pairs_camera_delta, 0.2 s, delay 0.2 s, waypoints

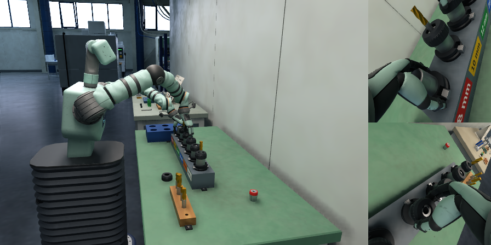R 18 65 1421, -10 87 48, 37 48 -79, 46, tips 13 8 105, 21 67 105, 6 68 106. L -24 68 1616, -1 97 26, -94 -9 33, 58, tips 12 -4 105, 20 -74 105, 5 -75 105. Camera 576, 1 -97 -26

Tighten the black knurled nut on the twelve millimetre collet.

R: position x=-1 y=-11 z=-3 rotation rx=-0.1 ry=-11.2 rz=-2.9 grip=+10 thumb thumb_x=+0 thumb_y=-5 thumb_z=+0 index index_x=+0 index_y=+7 index_z=+0 middle middle_x=+0 middle_y=+7 middle_z=+0 | L: position x=-1 y=-20 z=-7 rotation rx=+0.4 ry=+0.7 rz=+0.2 grip=+10 thumb thumb_x=+1 thumb_y=+6 thumb_z=-1 index index_x=+0 index_y=-6 index_z=+0 middle middle_x=+0 middle_y=-6 middle_z=+0
